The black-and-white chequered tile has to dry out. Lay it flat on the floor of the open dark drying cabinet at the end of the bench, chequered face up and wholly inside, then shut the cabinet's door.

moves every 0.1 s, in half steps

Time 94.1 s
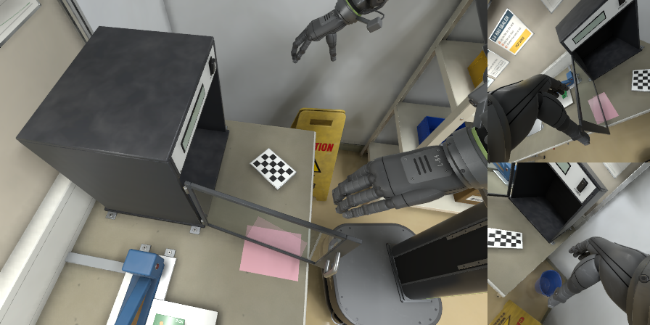C560 R544616397500600500400500500081t513490603i518589604m503590605r489590602l476588586e638572421 L545588288500600500600500500081t513510603i518411604m503411605r489410602l476412586e591529217

R503498498 L503498498
Rt500499500i500502500
Rt500493497i500508496m500505498r500502499
Rt499487493i500511494m500512494r500508496l500504497
Rt500483489i500517489m500516490r500512493l499510493
Rt499486489i500516488m500515488r500518488l498515486
Rm500510491r500513490l498513488
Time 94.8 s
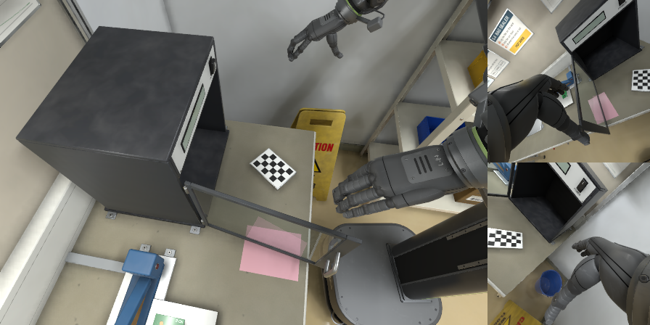C560 R544616397500600500400500500081t512473593i518604596m503605596r489602595l476596580e638572421 L545588288500600500600500500081t513510603i518411604m503411605r489410602l476412586e591529217

Rt499496496i500507493r500508493
Rt500498498i500503496r500503497
Rt501500499i500499500m500500501r500499500
R497508490500496500500t501502501i500496502m500499500r500498502 L501500494
R491522477498490501500t501509506i500493505m500497501r500496503l501499501 L501500487
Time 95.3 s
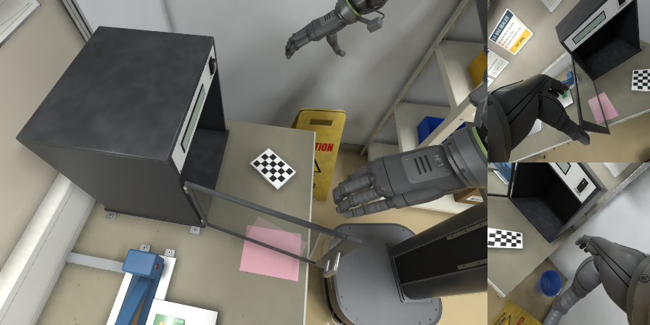C560 R544616397500600500400500500081t512470589i518608591m503610592r489609589l475603573e638572421 L545588288500600500600500500081t513510603i518411604m503411605r489410602l476412586e591529217

R481544457498482501500t501504504i500496503m500495504r500496503 L498500477
R472562441497474502500t500503503i500497503r500496503l501498502 L496500464
R468576427496468501500t500500501i500498502m500497503r500496504l501498502 L494500450
R463580421496466501500t500501501i500497503m500495504r500496503l500498502 L493500439
R463582418497466502500t500502501i500496503r500495504l500497503 L493498431
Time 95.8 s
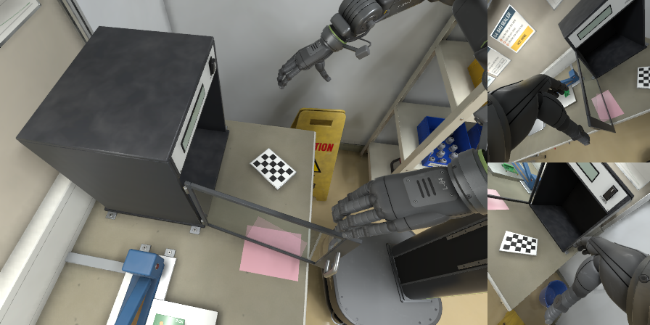C560 R537630384500600497402500480081t513475595i518602596m503604596r489603594l476598578e627584424 L544588280500600500600500500081t513510603i518411604m503411605r489410602l476412586e593532209

R463582418497466502500t500503502i500495503m500495503r500496503 L491498425e521524440
R463582418498466501500i500495503m500495503r500495503l500496503 L490498424e524528441
R462580416498466501500t500506504i500496503m500495503r500496502 L491498423e526530440
R463576418498468501500t500502502 L492500427e524534444
R467572423498470501500t500503502 L491500433e521532450
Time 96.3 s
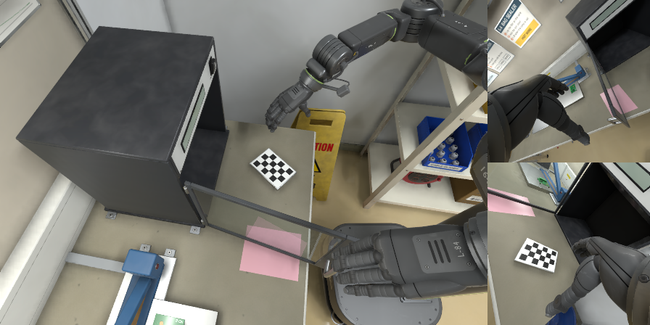C560 R528648366501600495410498456081t513481598i517596600m503596601r490597598l476593582e611608420 L541588264500600500600500500081t513510603i518411604m503411605r489410602l476412586e598538195

R471568425500472500500t500503502i500498501m500501500e436532469 L492500441e518530460
R473562431501474502500t500508503i500494502m500497501e429476480 L494498450e516524467
R476558436501476502500t500501500i501500500m500500501e422434484 L496500456
R478550449501480502500i500502499e426426482 L497500465
R485540462501484502500i500503499m500501500e437430481 L497498472
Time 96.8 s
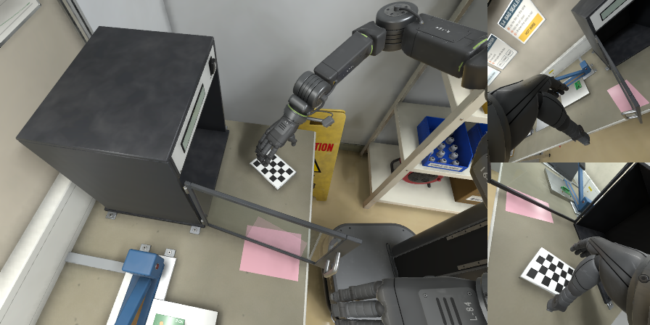C560 R522661352501600496420499439081t513485600i518593602m503595602r490596598l476593582e595605414 L539588254500600500600500500081t513510603i518411604m503411605r489410602l476412586e602544187

R489524478t500499500e456452483 L500498483
Re475472489
hold
hold
hold
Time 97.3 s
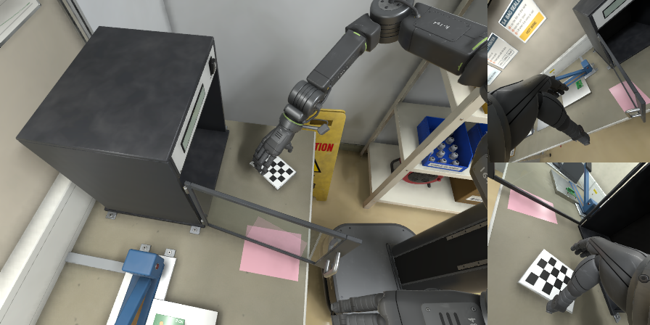C560 R520666348501600496424498435081t513483600i518595601m503596602r490596598l476593582e590598412 L539588251500600500600500500081t513510603i518411604m503411605r489410602l476412586e603545186

hold
hold
R504498499
L503498498
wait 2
R502498499
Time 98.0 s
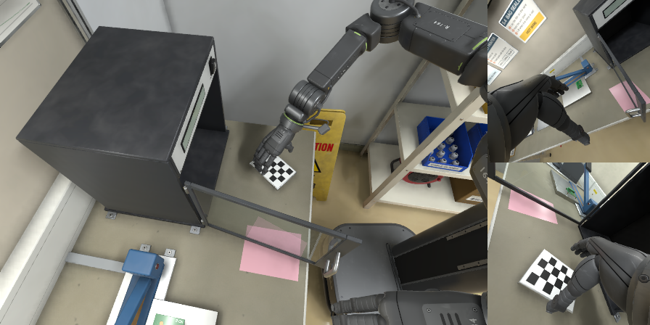C560 R520666348501600496424498435081t513483600i518595601m503596602r490596598l476593582e590598412 L539588251500600500600500500081t513510603i518411604m503411605r489410602l476412586e603545186

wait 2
R502518499500498500500
R502538499
R502554499
R503554500
R503548500
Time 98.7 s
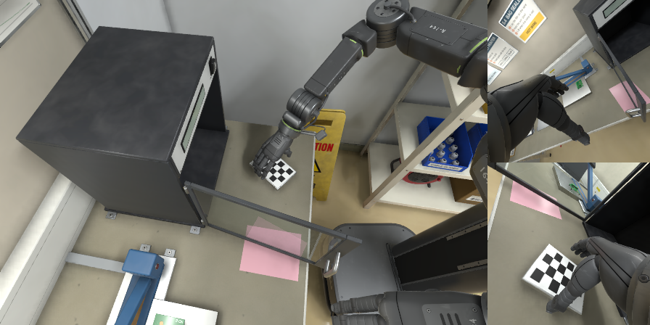C560 R520672348501600496424499435081t513483600i518595601m503596602r490596598l476593582e589601411 L539588251500600500600500500081t513510603i518411604m503411605r489410602l476412586e603545186

R503538500 L504498499
R502522499
Re495500496
hold
hold
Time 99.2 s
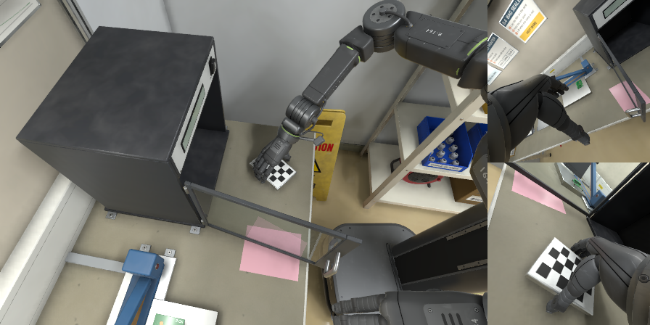C560 R520679348501600496424498435081t513483600i518595601m503596602r490596598l476593582e587603410 L539588251500600500600500500081t513510603i518411604m503411605r489410602l476412586e603545186

hold
Rt500503502i500496502m500497502r500498502l500497502
Rt500505501i500497501m500498500r500496502
Rt500515504i500492503m500495501
Rt500504501i500498500m500499500r500498501l500499501
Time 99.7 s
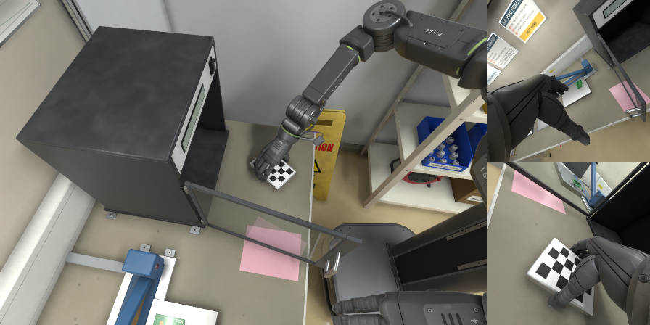C560 R520679348501600496424498435081t513492603i518590603m503592603r490593600l476591583e587603410 L539588251500600500600500500081t513510603i518411604m503411605r489410602l476412586e603545186

Rt500510503i500495502m500497501
Rt501519503i500490503m500494502r500495502l500496503
Rt501527502i500486503m500492501
Rm500494501
Rt501527501i499482504m500488502r500497501l500498502
Rt500521503i499485505m500491502r500498501l500495503
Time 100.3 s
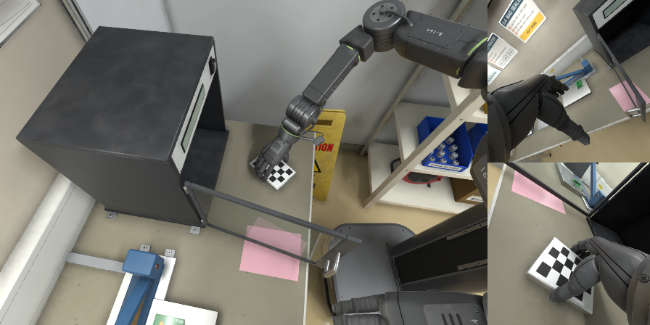C560 R520679348501600496424499435081t513496604i518589603m503590604r490590602l476587586e587603410 L539588251500600500600500500081t513510603i518411604m503411605r489410602l476412586e603545186

Rt500522503i499483505m500490502
Rt500524502m500491501r500496501
Rt500529502i500481504r500497501
Rt501532502i500481504
Rt501533502m501491501
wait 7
R501502502
R503488500
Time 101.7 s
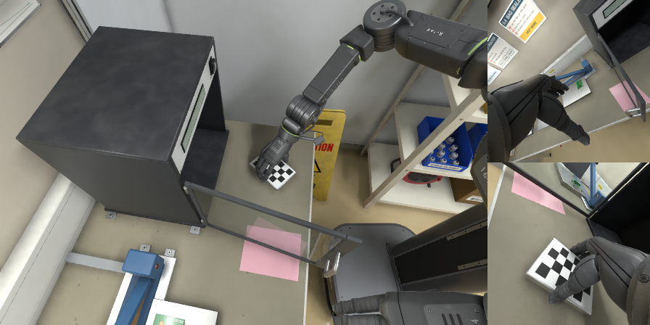C560 R520678348501600496424498435081t513494605i518589604m504588605r489589602l476582589e587603410 L539588251500600500600500500081t513510603i518411604m503411605r489410602l476412586e603545186

R503472500
R502460499
R502458499
R502468499
R502482499
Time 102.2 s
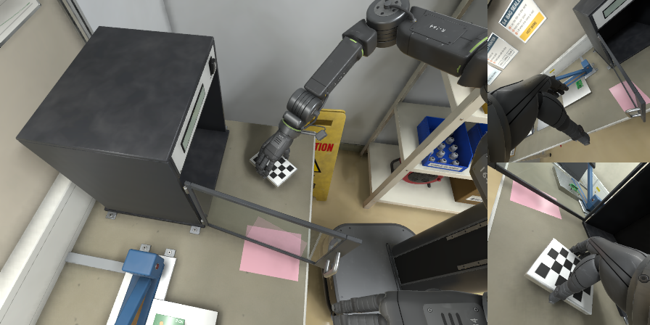C560 R520672348501600496424498435081t513494605i518589604m504589605r489590602l476582589e589600411 L539588251500600500600500500081t513510603i518411604m503411605r489410602l476412586e603545186

hold
hold
hold
R482496503500508500500e487496492
R460496506500516500500e477496485
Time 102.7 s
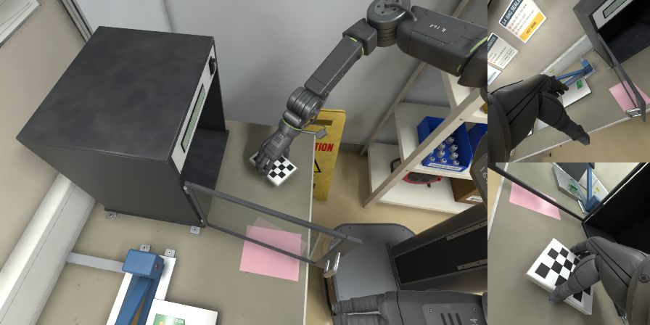C560 R520671348501600496424499435081t513494605i518589604m504589605r490590602l476582589e589600411 L539588251500600500600500500081t513510603i518411604m503411605r489410602l476412586e603545186

R431496510501528502500e464500474
R411498512501534502500e454506464
R399498513500540503500e450508457
R394496514500544503500t500532502i499480504r501496501
R397496515501544502500
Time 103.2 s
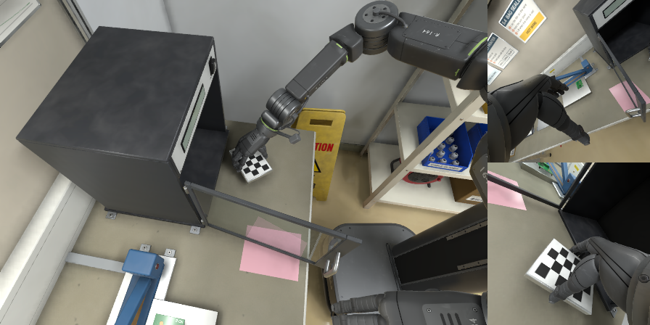C560 R500671351500600496410498457081t513494605i518589604m504589605r490590602l476582589e579601404 L539588251500600500600500500081t513510603i518411604m503411605r489410602l476412586e603545186

R400494515501544502500
R403496513501544502500
R408496512501546502500
R412496511501546502500
R417496511501544502500
